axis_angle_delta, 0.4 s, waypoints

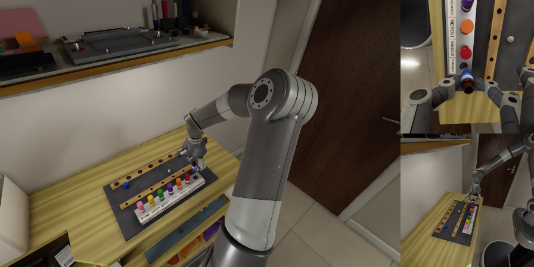R 519 -196 141, 7 0 -100, 99 7 7, 18, tips 0 -22 176, 30 97 176, 0 20 178, -30 95 176. Base. Camera 9 109 841, 64 -42 -64, -56 -83 0

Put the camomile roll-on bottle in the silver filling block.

position: -0.3 -0.3 -3.5; rotation: -0.35 0.94 -0.01 0.5; gripper: 0.4; thumb: 0.0 0.9 -0.3; index: 0.0 0.0 0.0; middle: 0.0 -1.5 -0.6; ring: 0.0 0.0 0.0
base: 0.0 0.0 0.0
